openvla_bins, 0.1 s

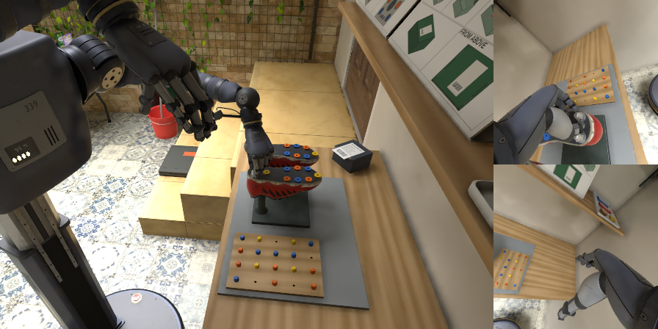R -106 -72 469, 0 79 61, 89 28 -35, 96, tips 15 -12 123, 21 106 124, 4 106 125, -13 107 122, -28 104 102. L 23 19 996, 0 79 62, -33 -58 74, 11, tips 15 -28 124, 15 -66 125, 6 -43 70, -10 -41 62, -22 -40 57. Base. Camera 843, 0 -79 -61

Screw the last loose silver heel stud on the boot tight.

128 128 128 128 128 128 255 128 128 128 128 128 128 128 128 128 128 128 128 128 128 128 128 128 128 128 98 105 30 128 128 128 128 128 128 128 128 128 128 128 128 128 128 128 128 128 128
